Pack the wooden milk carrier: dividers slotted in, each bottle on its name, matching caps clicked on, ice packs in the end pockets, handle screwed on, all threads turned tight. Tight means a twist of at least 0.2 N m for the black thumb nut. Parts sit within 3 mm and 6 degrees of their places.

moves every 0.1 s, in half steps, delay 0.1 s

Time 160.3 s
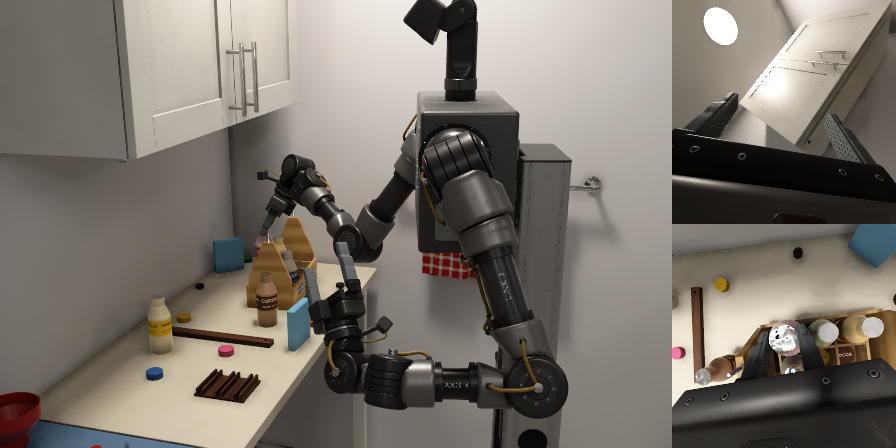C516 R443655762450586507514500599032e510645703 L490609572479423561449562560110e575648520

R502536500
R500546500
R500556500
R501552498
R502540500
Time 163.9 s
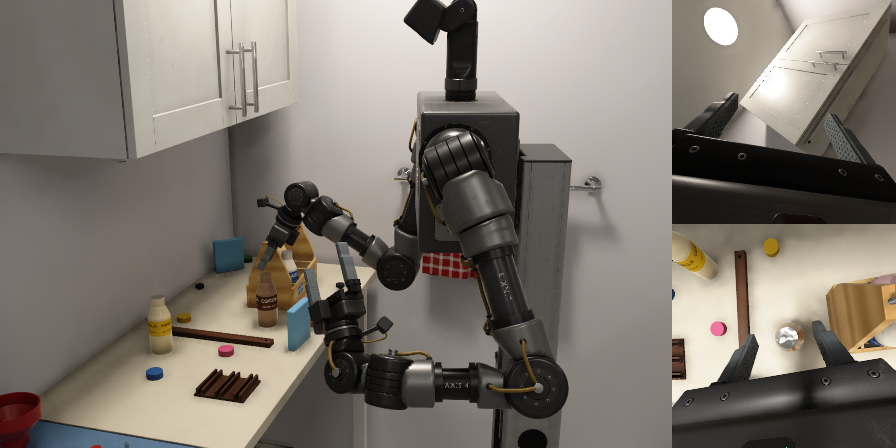C516 R447662717451587508515500599070e536657692 L490609571479423561449562560110e575648520

hold
R500512500
R500528500500500502500
R500538500
R500538500
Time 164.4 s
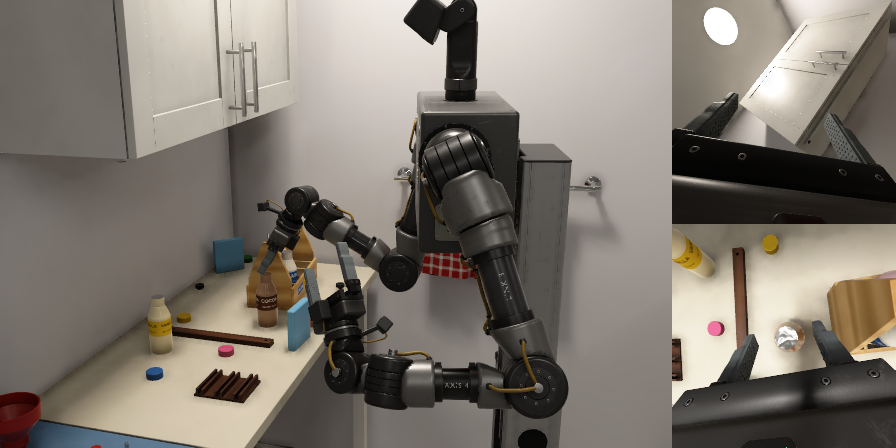C516 R447666717450587508515500599070e537658690 L490609571479423561449562560110e575648520

R500534500
R500530500500502500460e512504499
R500520500500500500460e509502504
R500512502500500500460
R502504500500500500460
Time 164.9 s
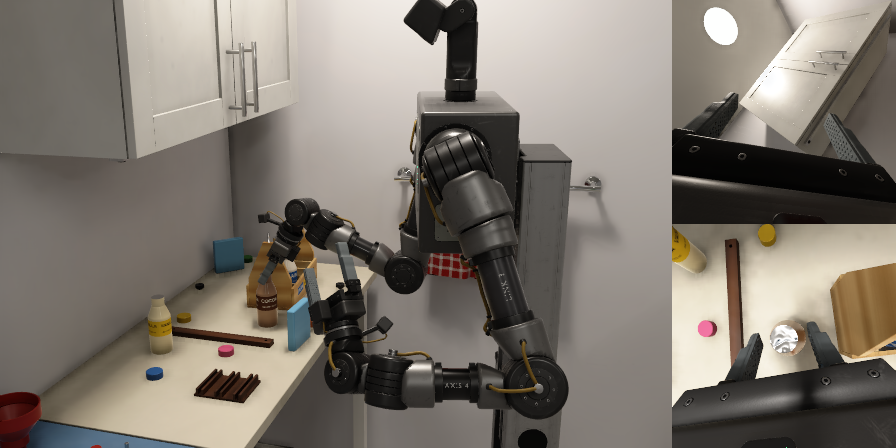C516 R447673717450586508515500599050e540659688 L490609571479423561449562560110e575648520

R502502500500500500460
R500500500500500500468
R500500500
hold
hold
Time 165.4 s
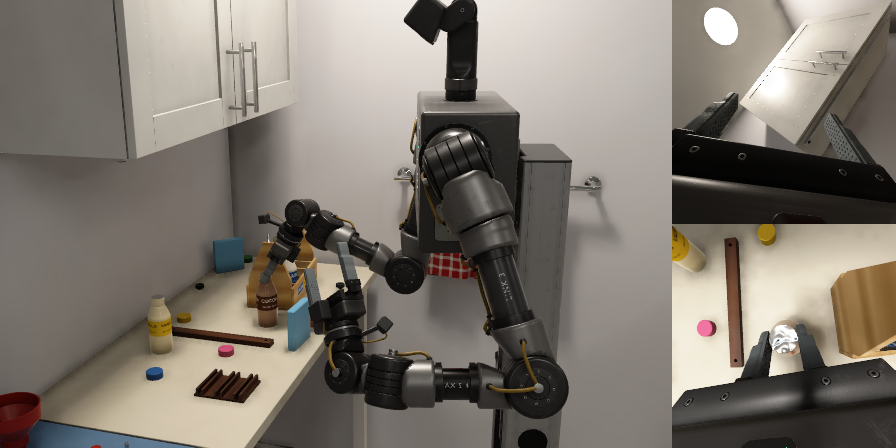C516 R447674717450586508516500599032e540659688 L490609571479423561449562560110e575648520

hold
R500492500
R504480501
R528462506500504500500
R558452513500508502500
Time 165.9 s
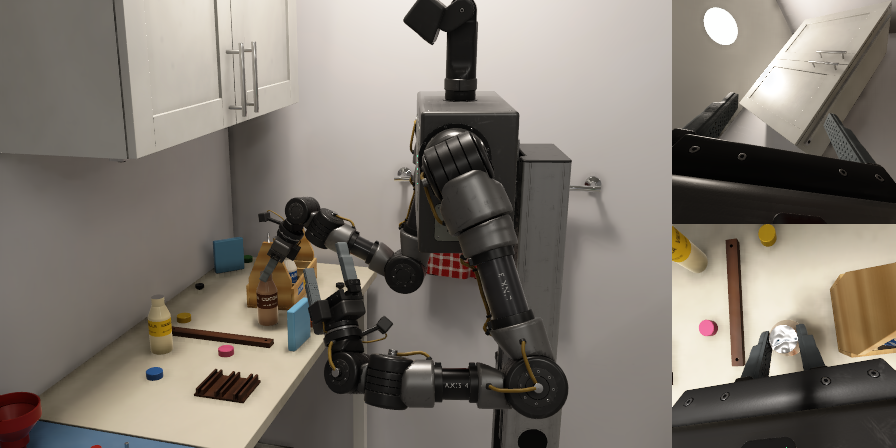C516 R448672717451587508516500599032e540659689 L490609571479423561449562560110e575648520

R588450525500514502500
R600456534500516502500
R602460548500518502500
R594464560500518502500
R578468579502520500500
